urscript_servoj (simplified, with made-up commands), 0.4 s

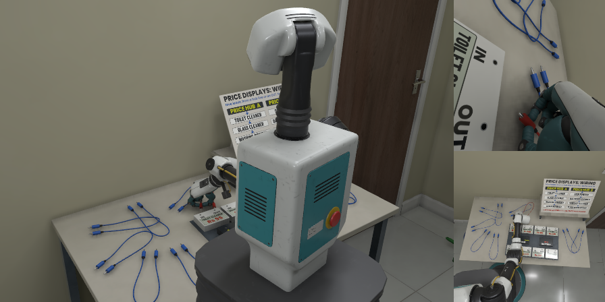R joints 33 13 57 36 -57 -72, 611 -310 -1, 26 -22 -94, 64 77 0, 1, tips 18 35 105, 19 57 107, 6 44 71, -10 40 63, -21 39 56. Torso joints 428. Base. Camera -464 629 899, 64 -64 -42, -70 -71 2
servoj([0.5748, 0.2266, 0.9892, 0.6340, -0.9884, -1.2601])
rq_move(253)
set_thumb([0.018, 0.035, 0.105])
set_index([0.019, 0.057, 0.107])
set_middle([0.006, 0.044, 0.071])
set_ring([-0.010, 0.040, 0.063])
set_little([-0.021, 0.039, 0.056])
set_torso([0.428])
set_base([0.000, 0.000, 0.0000])

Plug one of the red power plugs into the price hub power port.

servoj([0.5519, 0.2397, 1.1420, 0.6043, -1.0946, -1.1749])
rq_move(255)
set_thumb([0.018, 0.038, 0.104])
set_index([0.019, 0.054, 0.105])
set_middle([0.006, 0.044, 0.066])
set_ring([-0.010, 0.040, 0.058])
set_little([-0.020, 0.039, 0.053])
set_base([0.000, 0.000, 0.0001])
